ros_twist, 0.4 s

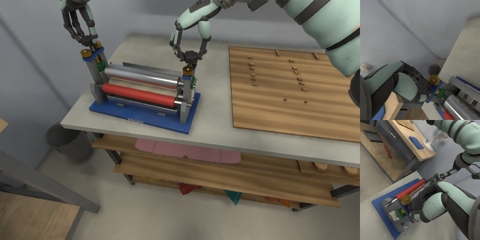R 590 -26 196, -1 -3 -100, 4 100 -3, 28, tips 12 19 104, 18 60 105, 3 60 104. L 671 243 196, -4 0 -100, -46 -89 2, 30, tips 14 -18 104, 17 -59 105, 3 -61 104. Base. Head 0 34. Camera 234 -1 402, 62 0 -78, 0 -100 0

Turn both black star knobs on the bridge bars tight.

right_twist: {linear: {x: 0.000, y: 0.001, z: -0.001}, angular: {x: -0.01, y: 0.01, z: -1.71}}
right_gripper: {position: 0.012}
right_thumb: {thumb_x: -0.001, thumb_y: 0.009, thumb_z: -0.002}
right_index: {index_x: -0.001, index_y: -0.007, index_z: -0.002}
right_middle: {middle_x: 0.000, middle_y: -0.006, middle_z: -0.001}
left_twist: {linear: {x: -0.004, y: -0.003, z: 0.001}, angular: {x: -0.01, y: 0.00, z: -1.69}}
left_gripper: {position: 0.012}
left_thumb: {thumb_x: 0.001, thumb_y: -0.003, thumb_z: -0.001}
left_index: {index_x: 0.001, index_y: 0.008, index_z: -0.002}
left_middle: {middle_x: 0.000, middle_y: 0.006, middle_z: -0.002}
cmd_vel: {linear: {x: 0.000, y: 0.000}, angular: {z: 0.000}}
head: {pan: 0.00, tilt: 0.00}
